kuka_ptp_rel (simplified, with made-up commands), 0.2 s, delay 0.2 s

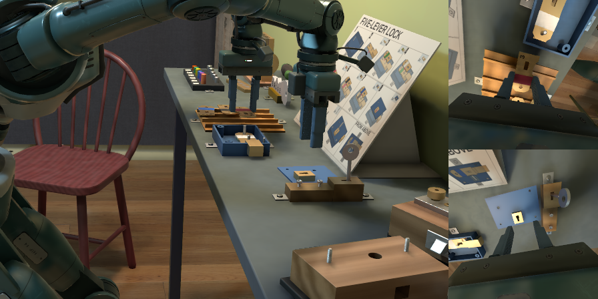R joints 119 34 -124 85 -65 77 36, 524 -210 88, 1 0 -100, 9 -100 0, 42. L joints 121 29 -128 98 -64 67 149, 471 149 53, 0 0 -100, -100 -7 0, 36. Torso joints 311. Base. Camera 153 -1429 438, 17 94 -29, 99 -16 5

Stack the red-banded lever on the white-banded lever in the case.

L: PTP_REL {A1 -1.54, A2 -6.23, A3 2.21, A4 -2.88, A5 0.94, A6 -0.06, A7 2.37}
L: GRIP(0.2)
